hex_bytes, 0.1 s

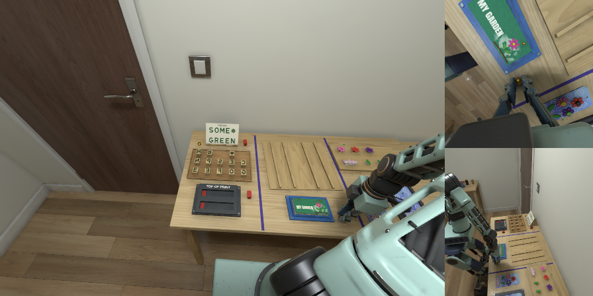R 437 658 269, -1 100 0, 31 0 95, 16. Base. Camera 681, 0 74 67, 100 0 0

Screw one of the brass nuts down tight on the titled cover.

8018007B3800800800F21800800800
